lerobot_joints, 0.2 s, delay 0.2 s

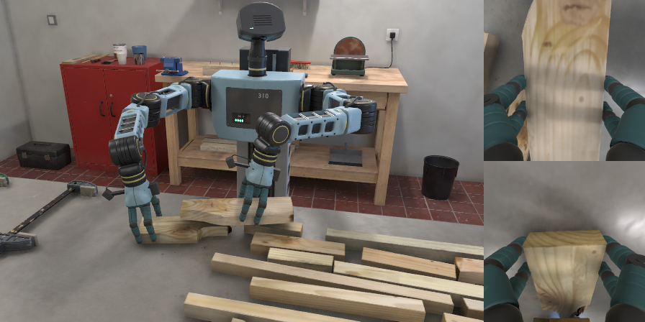R joints 93 18 -101 40 -70 84 6, 625 -175 24, -4 17 -98, -97 -24 0, 81, tips 18 -49 131, 19 49 132, -19 49 132, -19 -49 132. L joints 95 29 -90 77 -80 79 -117, 566 82 81, 8 -25 -96, -96 -27 -1, 85, tips 19 50 131, 19 -51 131, -19 -51 131, -19 51 131. Torso joints 613. Camera 1517 287 614, -90 -21 -38, -23 97 -1
{"right_j1.pos": 93.2, "right_j2.pos": 18.3, "right_j3.pos": -101.5, "right_j4.pos": 39.9, "right_j5.pos": -69.9, "right_j6.pos": 84.5, "right_j7.pos": 6.3, "right_grip.pos": 73, "right_thumb_x.pos": 18.5, "right_thumb_y.pos": -48.7, "right_thumb_z.pos": 131.3, "right_index_x.pos": 18.6, "right_index_y.pos": 48.5, "right_index_z.pos": 131.9, "right_middle_x.pos": -18.6, "right_middle_y.pos": 49.0, "right_middle_z.pos": 131.9, "right_ring_x.pos": -18.6, "right_ring_y.pos": -48.6, "right_ring_z.pos": 131.8, "left_j1.pos": 95.5, "left_j2.pos": 28.9, "left_j3.pos": -90.4, "left_j4.pos": 77.0, "left_j5.pos": -79.7, "left_j6.pos": 79.1, "left_j7.pos": -116.5, "left_grip.pos": 76, "left_thumb_x.pos": 18.6, "left_thumb_y.pos": 50.3, "left_thumb_z.pos": 130.8, "left_index_x.pos": 18.6, "left_index_y.pos": -51.0, "left_index_z.pos": 131.1, "left_middle_x.pos": -18.6, "left_middle_y.pos": -51.2, "left_middle_z.pos": 131.2, "left_ring_x.pos": -18.6, "left_ring_y.pos": 50.6, "left_ring_z.pos": 131.2, "t1.pos": 612.7}

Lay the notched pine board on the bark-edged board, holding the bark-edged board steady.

{"right_j1.pos": 92.7, "right_j2.pos": 18.2, "right_j3.pos": -101.6, "right_j4.pos": 39.6, "right_j5.pos": -70.1, "right_j6.pos": 84.0, "right_j7.pos": 5.9, "right_grip.pos": 59, "right_thumb_x.pos": 18.5, "right_thumb_y.pos": -28.6, "right_thumb_z.pos": 131.2, "right_index_x.pos": 18.6, "right_index_y.pos": 14.5, "right_index_z.pos": 128.9, "right_middle_x.pos": -18.6, "right_middle_y.pos": 14.9, "right_middle_z.pos": 128.9, "right_ring_x.pos": -18.6, "right_ring_y.pos": -15.6, "right_ring_z.pos": 128.8, "left_j1.pos": 94.2, "left_j2.pos": 22.4, "left_j3.pos": -90.3, "left_j4.pos": 70.1, "left_j5.pos": -80.3, "left_j6.pos": 78.0, "left_j7.pos": -118.3, "left_grip.pos": 63, "left_thumb_x.pos": 18.6, "left_thumb_y.pos": 25.3, "left_thumb_z.pos": 129.8, "left_index_x.pos": 18.6, "left_index_y.pos": -11.9, "left_index_z.pos": 127.0, "left_middle_x.pos": -18.6, "left_middle_y.pos": -13.1, "left_middle_z.pos": 127.2, "left_ring_x.pos": -18.6, "left_ring_y.pos": 13.6, "left_ring_z.pos": 128.2, "t1.pos": 612.4}
